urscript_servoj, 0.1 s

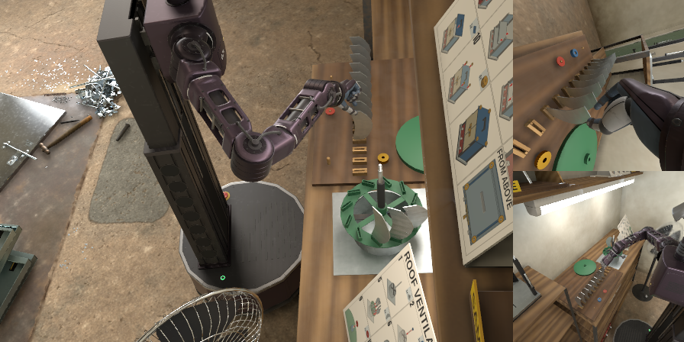R joints 67 67 -84 125 63 -37 -29, 451 -142 153, 49 -5 -87, 12 99 1, 9, tips 13 24 104, 13 55 105, 6 36 62, -8 34 56, -18 33 50. Torso joints 758. Base. Camera 379 -1284 1356, -13 62 -77, 98 -2 -18
servoj([1.1647, 1.1691, -1.4630, 2.1853, 1.1062, -0.6496, -0.5081])
rq_move(226)
set_thumb([0.013, 0.024, 0.104])
set_index([0.013, 0.055, 0.105])
set_middle([0.006, 0.036, 0.062])
set_ring([-0.008, 0.034, 0.056])
set_little([-0.018, 0.033, 0.050])
set_torso([0.758])
set_base([0.000, 0.000, 0.0000])

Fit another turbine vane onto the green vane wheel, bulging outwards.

servoj([1.1223, 1.1579, -1.4763, 2.1566, 1.0656, -0.6121, -0.5116])
rq_move(246)
set_thumb([0.013, 0.028, 0.104])
set_index([0.013, 0.050, 0.105])
set_ring([-0.009, 0.034, 0.055])
